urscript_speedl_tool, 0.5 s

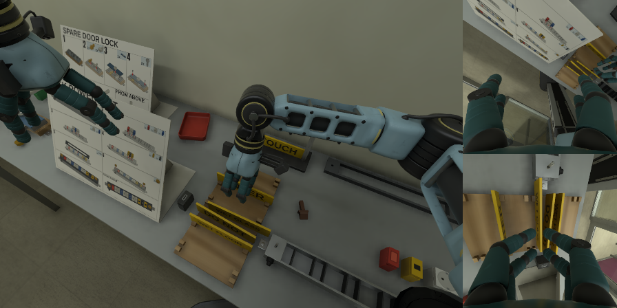R 17 470 251, -13 95 -27, -42 -30 -86, 10, tips 19 -13 131, 19 13 131, -19 13 131, -19 -12 131. L -256 245 252, 0 100 0, 99 0 12, 112, tips 19 66 131, 19 -66 131, -19 -66 131, -19 66 131. Base. Head -7 52. Camera 597, 0 79 61, 100 0 0

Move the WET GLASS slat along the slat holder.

speedl(in_tool([-0.002, 0.006, 0.070, -0.03, 0.00, 0.00]), a=5) # right
rq_move(234) # right
set_thumb([0.000, 0.000, 0.000]) # right
set_index([0.000, 0.000, 0.000]) # right
set_middle([0.000, 0.000, 0.000]) # right
set_ring([0.000, 0.000, 0.000]) # right
speedl(in_tool([0.000, 0.000, 0.000, 0.00, 0.00, 0.00]), a=5) # left
rq_move(0) # left
set_thumb([0.000, 0.000, 0.000]) # left
set_index([0.000, 0.000, 0.000]) # left
set_middle([0.000, 0.000, 0.000]) # left
set_ring([0.000, 0.000, 0.000]) # left
set_base([0.000, 0.000, 0.000])
set_head([0.00, 0.00])
